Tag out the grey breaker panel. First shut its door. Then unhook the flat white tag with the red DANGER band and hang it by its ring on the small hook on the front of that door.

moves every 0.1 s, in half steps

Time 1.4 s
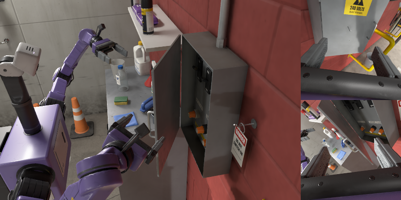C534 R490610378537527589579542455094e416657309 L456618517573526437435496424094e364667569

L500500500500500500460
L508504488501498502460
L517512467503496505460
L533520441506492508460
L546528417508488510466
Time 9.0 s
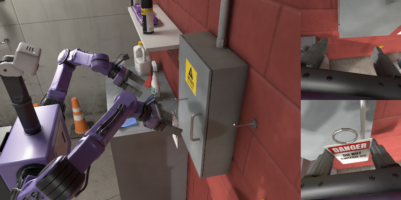C534 R516654437581557514517500401075e439621352 L482649496580560493491500400094e382636560

R477524630
R483520624
R490520613
R497512586
R503508557
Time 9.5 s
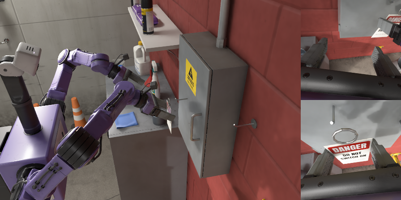C534 R512659463581557514517500401075e444620375 L482649496580560493491500400094e382636560

R505502526
hold
R502498501
hold
hold
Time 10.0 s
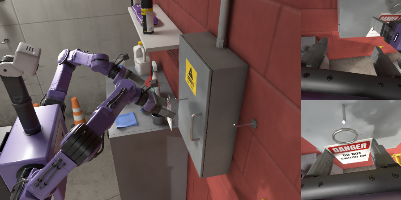C534 R513660467581557514517500401075e444620379 L482649496580560493491500400094e382636560

R512500503
R524502504
R534504505
R538506506
R536508506
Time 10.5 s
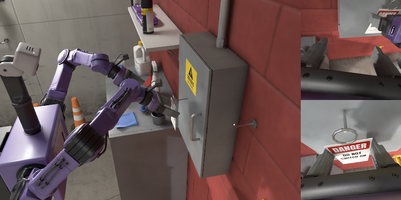C534 R518660468581557514517500401075e446622381 L482649496580560493491500400094e382637560

R534510505
R530512504
R528512504
R520516503
R514514504
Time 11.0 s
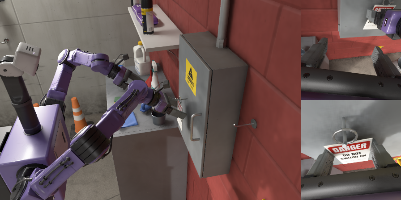C534 R525663469581557514517500401075e449626383 L482649496580560493491500400094e382637560

R506510502
hold
hold
R498500499
hold
R500500500500500500519
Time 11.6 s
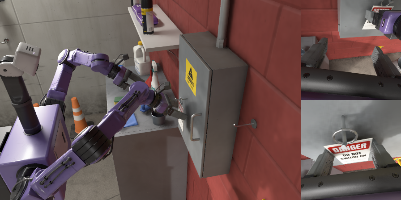C534 R525664469581556514517500401075e449626384 L482649496580560493491500400094e382637560

hold
hold
hold
R496500499
R480500497500498500500
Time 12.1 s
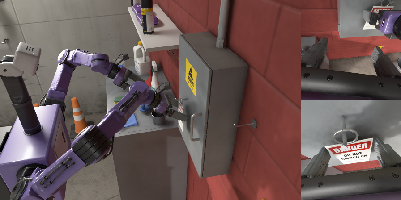C534 R525664469581556514517500401094e449626384 L482649496580560493491500400094e382637560

R460500493500496500500
R433500486499494502500
R413500476499492502500
R408504456499490502500
R417510434499490502500
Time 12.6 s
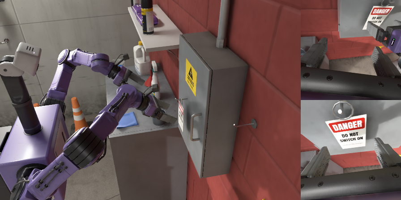C534 R511665465580557518522500403094e446622375 L482649496580560493491500400094e382637560

R433514411499490502500
R449518397499490502500
R460520389499490504500
R464520389499492504500
R466518397499492504500
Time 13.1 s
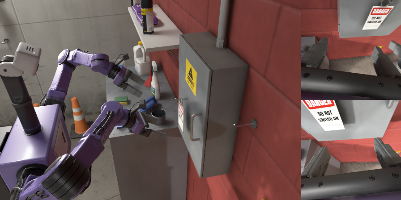C534 R499668444578558525530500405094e440623349 L482649496579560493491500400094e382637560

R469516411499492502500
R477512433
R485510455
R494506478498498501500
hold
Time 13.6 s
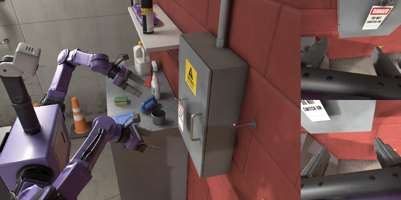C534 R494671429576558528534500406094e434630333 L481649496580560493491500400094e382637560

hold
hold
hold
hold
hold
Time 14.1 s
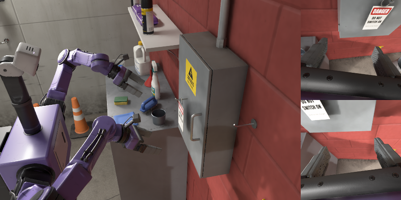C534 R494671429576559528534500406094e434630333 L482649496580560493491500400094e382637560

hold
hold
hold
hold
hold
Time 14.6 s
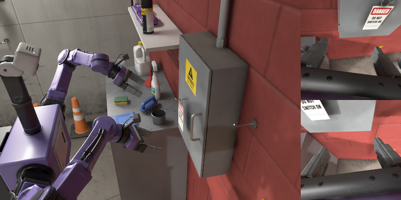C534 R494671429576559528534500406094e434630333 L482649496580560493491500400094e382637560

done
